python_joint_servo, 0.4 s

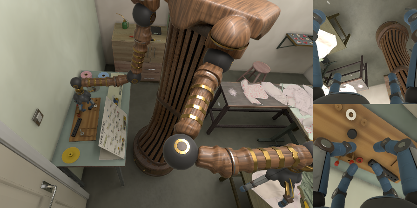R joints -10 3 47 88 -3 -90 -73, 474 -502 124, -1 0 -100, 81 59 -1, 58, tips 0 -39 179, 38 0 179, 0 39 179, -39 0 179. L joints 15 83 87 125 -86 -97 20, 219 691 601, 0 0 -100, 94 -34 0, 195, tips 0 110 179, 110 0 179, 0 -110 179, -110 0 179. Torso joints 757. Base. Camera 734 451 1339, -48 -38 -79, -71 70 10
right.servo_j([-0.182, 0.059, 0.816, 1.529, -0.046, -1.577, -1.266])
right.gripper.move(0.058)
right.move_thumb(0.000, -0.039, 0.179)
right.move_index(0.038, 0.000, 0.179)
right.move_middle(0.000, 0.039, 0.179)
right.move_ring(-0.039, 0.000, 0.179)
left.servo_j([0.255, 1.441, 1.516, 2.190, -1.495, -1.693, 0.357])
left.gripper.move(0.195)
left.move_thumb(0.000, 0.110, 0.179)
left.move_index(0.110, 0.000, 0.179)
left.move_middle(0.000, -0.110, 0.179)
left.move_ring(-0.110, 0.000, 0.179)
torso.move(0.757)
base.move(0.000, 0.000, 0.000)

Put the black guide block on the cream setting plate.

right.servo_j([-0.187, 0.238, 0.816, 1.349, -0.174, -1.513, -0.832])
right.move_ring(-0.039, 0.000, 0.178)
left.servo_j([0.256, 1.441, 1.516, 2.190, -1.495, -1.693, 0.355])
